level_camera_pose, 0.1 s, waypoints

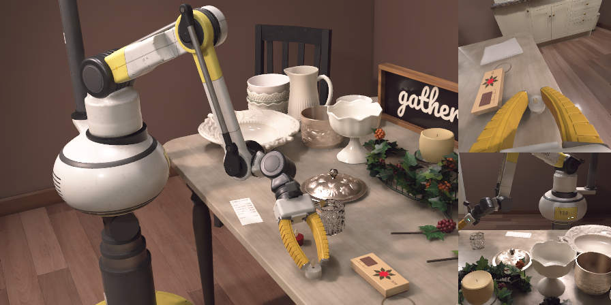R 139 831 1298, 24 59 -77, -95 0 -30, 28. Camera 867, -3 39 92, 100 7 0
R535708574524559423405500470028

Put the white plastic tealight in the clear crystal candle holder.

R535708574524559423405500470007
